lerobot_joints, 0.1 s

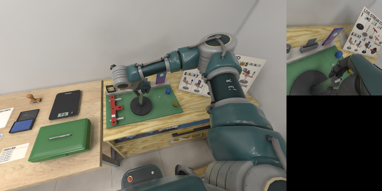R joints 95 27 -109 109 68 -103 146, 500 -90 155, 1 1 -100, 45 -89 0, 18, tips 15 30 124, 24 63 125, 6 63 125, -10 42 56, -22 42 51. Torso joints 803. Base. Head -13 53. Camera 126 -20 636, 58 -13 -80, -22 -97 0
{"j1.pos": 95.5, "j2.pos": 27.0, "j3.pos": -109.2, "j4.pos": 109.4, "j5.pos": 67.7, "j6.pos": -103.0, "j7.pos": 146.0, "grip.pos": 19, "thumb_x.pos": 14.5, "thumb_y.pos": 29.9, "thumb_z.pos": 124.3, "index_x.pos": 23.7, "index_y.pos": 62.7, "index_z.pos": 124.7, "middle_x.pos": 6.5, "middle_y.pos": 62.8, "middle_z.pos": 124.6, "ring_x.pos": -10.5, "ring_y.pos": 42.0, "ring_z.pos": 56.2, "little_x.pos": -21.9, "little_y.pos": 41.6, "little_z.pos": 50.7, "t1.pos": 803.3, "forward.pos": 0.0, "left.pos": 0.0, "turn_left.pos": 0.0, "pan.pos": -13.0, "tilt.pos": 53.0}

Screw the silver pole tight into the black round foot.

{"j1.pos": 100.0, "j2.pos": 21.2, "j3.pos": -114.3, "j4.pos": 101.0, "j5.pos": 83.2, "j6.pos": -103.3, "j7.pos": 161.5, "grip.pos": 3, "thumb_x.pos": 17.8, "thumb_y.pos": 42.7, "thumb_z.pos": 121.0, "index_x.pos": 22.3, "index_y.pos": 56.4, "index_z.pos": 123.8, "middle_x.pos": 5.5, "middle_y.pos": 57.7, "middle_z.pos": 122.3, "ring_x.pos": -10.7, "ring_y.pos": 42.2, "ring_z.pos": 56.1, "little_x.pos": -21.2, "little_y.pos": 40.8, "little_z.pos": 51.1, "t1.pos": 800.0, "forward.pos": 0.1, "left.pos": -0.1, "turn_left.pos": 0.0, "pan.pos": -12.9, "tilt.pos": 53.1}
